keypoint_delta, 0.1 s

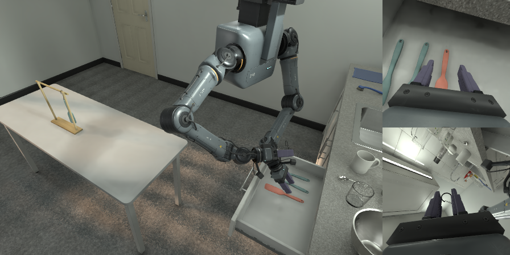R 425 697 706, 100 0 9, -6 75 65, 26. L 519 974 743, 59 73 -35, -51 0 -86, 60. Base. Camera 1050, 0 62 79, 100 -1 0

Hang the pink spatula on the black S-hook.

R500500500499520517502481483 L505508497504500507496500493 B500500500
